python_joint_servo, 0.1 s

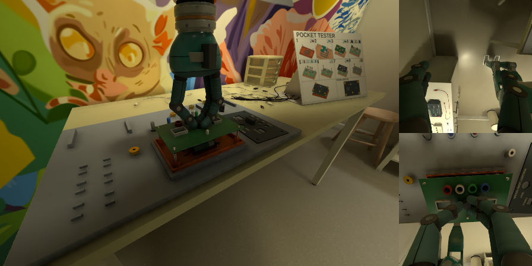R joints 105 72 -85 128 -93 77 -10, 400 -179 78, 0 -2 -100, 0 -100 2, 4, tips 0 -11 145, 12 10 146, -12 9 146. L joints 67 131 -28 95 -55 105 -85, 338 506 386, 0 0 -100, 0 -100 0, 126, tips 0 75 145, 12 -74 147, -12 -74 147. Torso joints 396. Base. Head -31 31. Camera 174 -47 205, 73 -44 -51, -52 -86 0
right.servo_j([1.829, 1.254, -1.482, 2.234, -1.622, 1.341, -0.182])
right.gripper.move(0.004)
right.move_thumb(0.000, -0.011, 0.145)
right.move_index(0.012, 0.010, 0.146)
right.move_middle(-0.012, 0.009, 0.146)
left.servo_j([1.173, 2.284, -0.487, 1.656, -0.953, 1.829, -1.485])
left.gripper.move(0.126)
left.move_thumb(0.000, 0.075, 0.145)
left.move_index(0.012, -0.074, 0.147)
left.move_middle(-0.012, -0.074, 0.147)
torso.move(0.396)
base.move(0.000, 0.000, 0.000)
head.move(-0.544, 0.540)

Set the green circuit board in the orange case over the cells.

right.servo_j([1.836, 1.255, -1.490, 2.235, -1.622, 1.336, -0.181])
right.gripper.move(0.000)
right.move_thumb(0.000, 0.004, 0.138)
right.move_index(0.012, -0.002, 0.141)
right.move_middle(-0.012, -0.002, 0.141)
left.servo_j([1.174, 2.285, -0.487, 1.655, -0.953, 1.830, -1.486])
head.move(-0.542, 0.540)
